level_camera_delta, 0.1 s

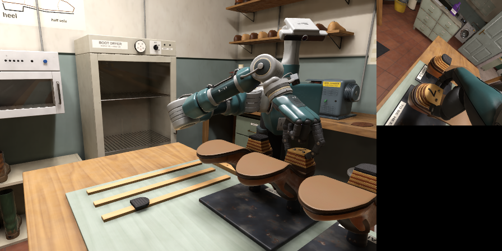R 281 196 576, 1 100 -1, 56 -1 -83, 45, tips 15 16 125, 24 76 126, 6 76 125, -10 42 59, -22 41 53. Base. Camera 1208, 0 23 97, 100 -1 0

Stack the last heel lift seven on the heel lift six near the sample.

R500500500500500500504t500498500i500503500m500503500r500499500l500500500 B500500500
